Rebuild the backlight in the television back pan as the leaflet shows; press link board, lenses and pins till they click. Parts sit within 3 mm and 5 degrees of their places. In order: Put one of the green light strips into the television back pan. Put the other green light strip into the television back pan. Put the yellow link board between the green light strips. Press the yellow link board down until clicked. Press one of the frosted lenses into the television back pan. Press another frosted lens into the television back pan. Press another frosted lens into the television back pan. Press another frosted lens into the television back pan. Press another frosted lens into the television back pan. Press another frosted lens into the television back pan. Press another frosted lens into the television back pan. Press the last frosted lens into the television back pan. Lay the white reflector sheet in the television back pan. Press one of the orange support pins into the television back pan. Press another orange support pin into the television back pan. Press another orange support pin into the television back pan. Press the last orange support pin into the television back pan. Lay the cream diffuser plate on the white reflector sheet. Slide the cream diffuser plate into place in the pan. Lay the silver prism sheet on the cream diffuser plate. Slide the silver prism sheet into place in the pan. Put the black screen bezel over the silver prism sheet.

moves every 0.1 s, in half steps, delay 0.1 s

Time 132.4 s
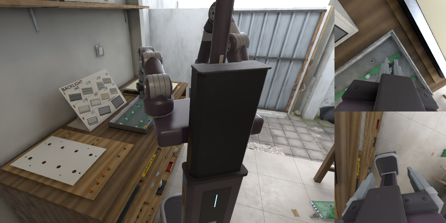C530 R546621500500600500598500519094e558499476 L448643563487596525589500545014e469548492

hold
hold
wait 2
L499514496
L499528496
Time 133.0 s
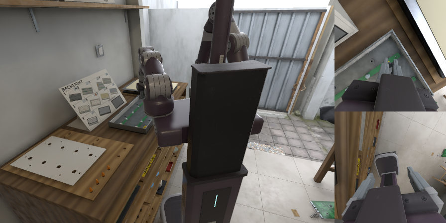C530 R546621500500600500598500519094e558499476 L448643563487596525589500545014e469548492

L499532496
L499522498
L501516496
L501514497
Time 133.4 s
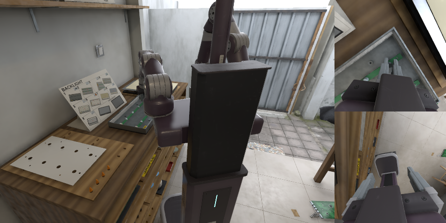C530 R546621500500600500598500519094e558499476 L448649562487596525589500545014e469553493

L501514497
L501516497
hold
L501516497
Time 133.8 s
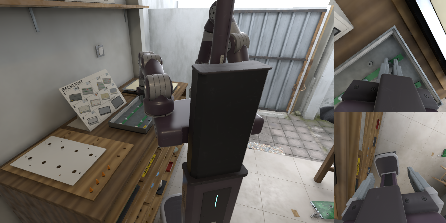C530 R546621500500600501598500519094e558499476 L448650562487596525589500545014e469555493

hold
hold
L501510497
L501506497499500498512
hold
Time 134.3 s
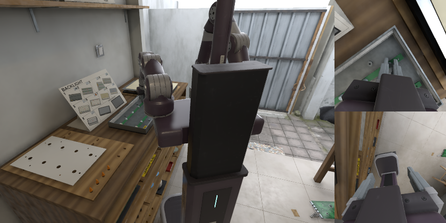C530 R546621500500600501598500519094e558499476 L448650562487596525589501545014e469555493

L501506497500500500500
L500502500
L499498498
L499474496
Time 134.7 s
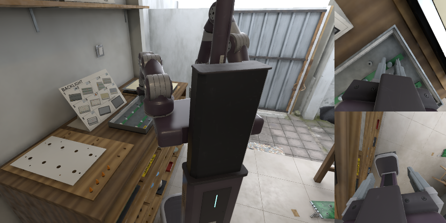C530 R546621500500600500598500519094e558499476 L448651562487596525589501545026e469555493

L495448487501504502500
L484430461504512505500
L472434431506518506500
L465454411508524510500
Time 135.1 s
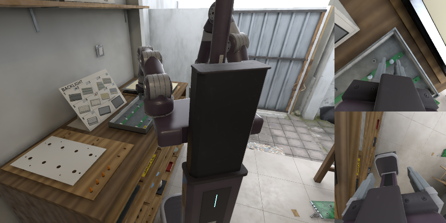C530 R546622500500600500598500519094e558499476 L446643559487596526591501541026e468545490

L459476400506526513500
L456490397507528514500
L457492401508526516500
Re498500501 L462494416506520517500e487484439
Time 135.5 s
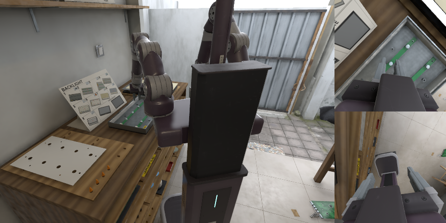C530 R546621500500600500598500519094e558499476 L438636540484592535597507524026e463529479

Re496500501 L469494430503514516500e504508427
Re497500503 L472496438503512516500e512522420
Re497500503 L470494432505510515518e510518420
L463496418509510514500e497504423
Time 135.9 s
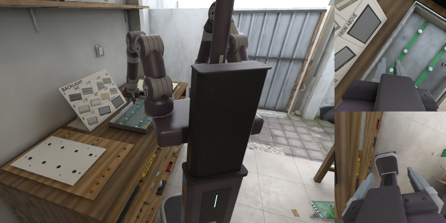C530 R545621500500600500598500519094e558499476 L432636527479589541598516514026e462528466

Re498502501 L458496404513510506540e474488437
L459496400515506495540
L463494400519502483540
L467496404521498476540
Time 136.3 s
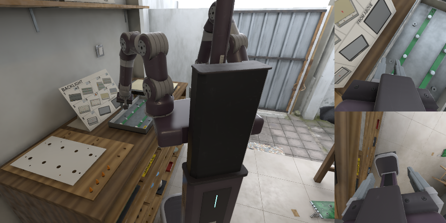C530 R546621500500600500598500519094e558499477 L424635509476584549597522508026e457526452

L467496404521498474515
L464496402521496474500
L462496401522498478500
L462496401521500482500
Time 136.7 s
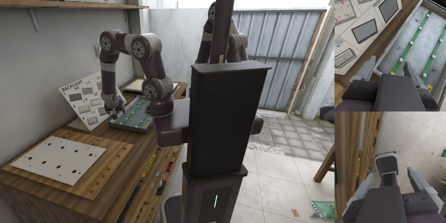C530 R545621500500600500598500519094e558499477 L415634486491578562599503511080e441524440

L460496402521502486500
L460498402518504490500
L459500400513510495500
L458500398509516501500
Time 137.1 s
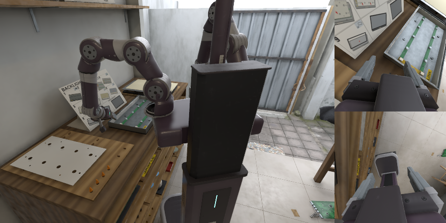C530 R545621500500600500598500519094e558499477 L407634468499570572599491509080e428528421

L460502397504520505500
L460506395497524510500
L460508395489528512500
L460510397485532512500
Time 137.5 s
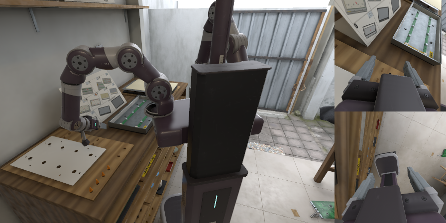C530 R545621500500600500598500519094e558499477 L398634444509566574600493494080e423534405

L463514405485530512500
L467522416487528511500
L474530437489522510500
L483536464492512507500
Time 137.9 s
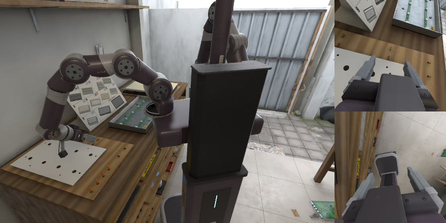C530 R545621500500600500598500519094e558499477 L392637426518573566597498476080e420539397

L491532486
L497518497
hold
hold
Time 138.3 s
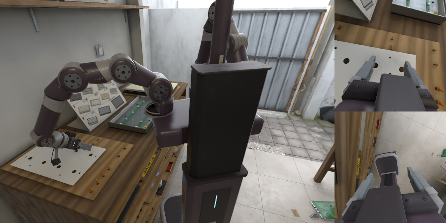C530 R545621500500600500598500519094e558499477 L389643418520576561595500469080e418545395

hold
L500498500500502500500
hold
hold
L503498501
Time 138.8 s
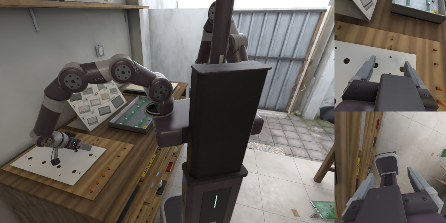C530 R545621500500600500598500519094e558499477 L389643418521576561595500468080e418545395

L502504499
L504514499
L503522497
L503524497
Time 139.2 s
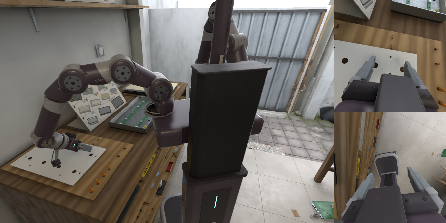C530 R545621500500600500598500519094e558499477 L389645418521576561595500468080e418546395

L503520497
L502514499499500503500
L502508499
hold
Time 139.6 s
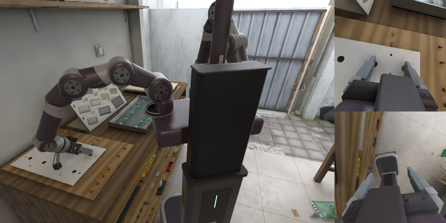C530 R545621500500600501598500519094e558499477 L389650418520577561595500468080e417550395

L502500499
L502498499500500500460
L502498499500500500460
L500498500500500500490
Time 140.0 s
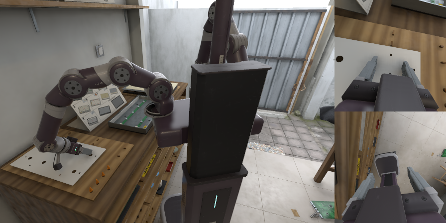C530 R545621500500600500598500519094e558499477 L389650418520577561595500468071e417550395

L501498502500500500490
L503494501500500500490
L504474501
L507448502
